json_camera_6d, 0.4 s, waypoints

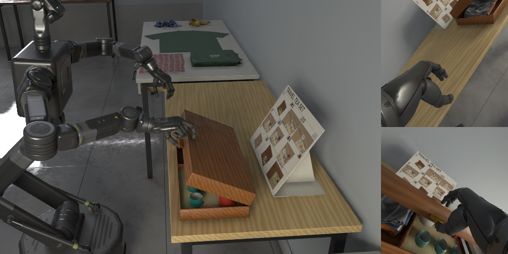R -17 46 1451, 59 70 40, 80 -55 -22, 50, tips 15 14 124, 24 80 126, 6 79 125, -10 40 66, -21 39 59. L -139 -157 1992, 1 89 45, -93 -16 33, 45, tips 15 -17 125, 24 -77 125, 6 -77 126, -10 -40 66, -21 -39 60. Base. Camera 870, -1 -89 -45
{"right": {"position": [-0.017, 0.046, 1.451], "rotation": [-0.066, -0.448, 0.892, 0.803, -0.554, -0.219], "gripper": 0.050, "thumb": [0.015, 0.014, 0.124], "index": [0.024, 0.080, 0.126], "middle": [0.006, 0.079, 0.125], "ring": [-0.010, 0.040, 0.066], "little": [-0.021, 0.039, 0.059]}, "left": {"position": [-0.139, -0.157, 1.992], "rotation": [-0.368, 0.421, -0.829, -0.930, -0.158, 0.332], "gripper": 0.045, "thumb": [0.015, -0.017, 0.125], "index": [0.024, -0.077, 0.125], "middle": [0.006, -0.077, 0.126], "ring": [-0.010, -0.040, 0.066], "little": [-0.021, -0.039, 0.060]}, "base": [0.000, 0.000, 0.000]}

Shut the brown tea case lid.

{"right": {"position": [-0.031, 0.070, 1.462], "rotation": [-0.067, -0.449, 0.891, 0.721, -0.639, -0.268], "gripper": 0.049, "thumb": [0.016, 0.016, 0.124], "index": [0.024, 0.080, 0.126], "middle": [0.006, 0.079, 0.125], "ring": [-0.010, 0.040, 0.066], "little": [-0.021, 0.039, 0.060]}, "left": {"position": [-0.139, -0.157, 1.992], "rotation": [-0.368, 0.420, -0.830, -0.930, -0.158, 0.332], "gripper": 0.045, "thumb": [0.015, -0.017, 0.125], "index": [0.024, -0.077, 0.125], "middle": [0.006, -0.077, 0.126], "ring": [-0.010, -0.040, 0.066], "little": [-0.021, -0.039, 0.060]}, "base": [0.000, 0.000, 0.000]}
